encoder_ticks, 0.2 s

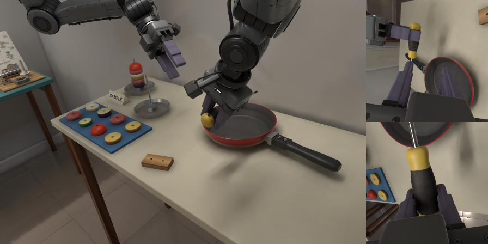R joints 39 65 -82 107 -42 -4 110, 323 -235 155, 0 48 -88, 12 -87 -48, 32. L joints 13 21 -42 104 -61 -25 -61, 334 -76 235, 0 -77 -64, -7 64 -77, 42. Torso joints 693. Base. Camera -15 -672 475, 43 74 -51, 82 -56 -12
2492,2791,1118,3267,1570,2002,3303,32,2196,2285,1569,3230,1353,1761,1356,42,693,0,0,2048

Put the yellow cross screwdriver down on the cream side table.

2514,2785,1116,3181,1530,1999,3220,0,2196,2285,1569,3229,1353,1762,1355,42,693,0,0,2048
